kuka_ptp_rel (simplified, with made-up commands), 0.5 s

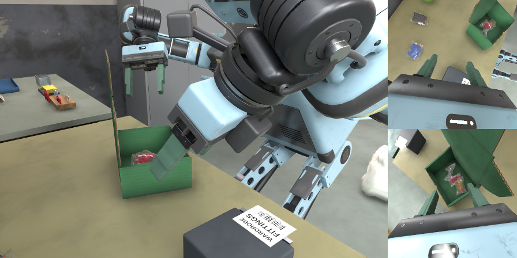R joints 143 40 -82 112 95 -65 32, 537 -53 958, 36 52 -77, 72 -68 -13, 70. L joints 138 36 -69 36 111 -100 -66, 693 335 978, 15 -60 -78, -97 -25 1, 70. Torso joints 232. Base. Camera 880 604 1143, -56 -74 -37, -80 61 0

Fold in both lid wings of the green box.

R: PTP_REL {A1 -0.22, A2 -0.07, A3 -0.08, A4 -0.44, A5 0.06, A6 0.08, A7 -0.41}
L: PTP_REL {A1 0.11, A2 -0.80, A3 -0.17, A4 -1.56, A5 -0.19, A6 -0.17, A7 -0.74}
SET_base({forward -65.8, left 51.4, turn_left -13.63})
